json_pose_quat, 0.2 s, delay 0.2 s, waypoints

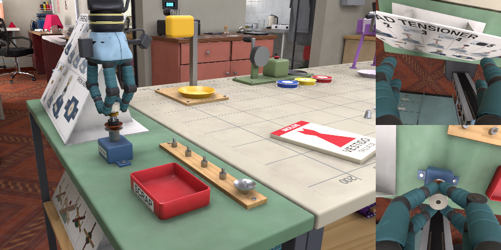R 433 11 106, 0 0 -100, 6 -100 0, 0, tips 19 -7 132, 19 7 132, -19 9 132, -19 -9 132. L 498 313 329, 0 0 -100, 0 -100 0, 112, tips 19 66 131, 19 -66 131, -19 -66 131, -19 66 131. Camera 151 -556 272, 60 73 -32, 77 -63 0
{"right": {"position": [0.433, 0.011, 0.106], "rotation": [0.001, 1.000, 0.028, 0.001], "gripper": 0.000, "thumb": [0.019, -0.007, 0.132], "index": [0.019, 0.007, 0.132], "middle": [-0.019, 0.009, 0.132], "ring": [-0.019, -0.009, 0.132]}, "left": {"position": [0.498, 0.313, 0.329], "rotation": [0.001, 1.000, 0.000, -0.001], "gripper": 0.112, "thumb": [0.019, 0.066, 0.131], "index": [0.019, -0.066, 0.131], "middle": [-0.019, -0.066, 0.131], "ring": [-0.019, 0.066, 0.131]}}

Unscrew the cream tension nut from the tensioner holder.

{"right": {"position": [0.434, 0.011, 0.106], "rotation": [0.002, 0.913, 0.407, 0.000], "thumb": [0.019, 0.001, 0.127], "index": [0.019, -0.007, 0.125], "middle": [-0.019, -0.006, 0.125], "ring": [-0.019, 0.006, 0.125]}, "left": {"position": [0.499, 0.312, 0.329], "rotation": [0.001, 1.000, 0.002, -0.001]}}
